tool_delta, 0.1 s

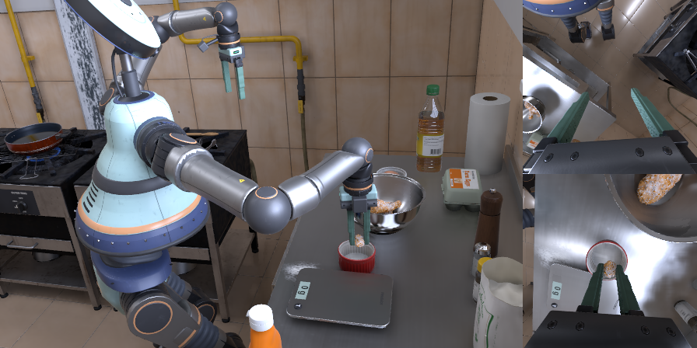R 166 721 1036, 1 100 0, 100 -1 -5, 22. L -126 486 1522, 0 100 0, -49 0 87, 80. Camera 799, -4 45 89, 100 9 0

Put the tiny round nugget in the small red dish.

R502495500501500500498 L500500500
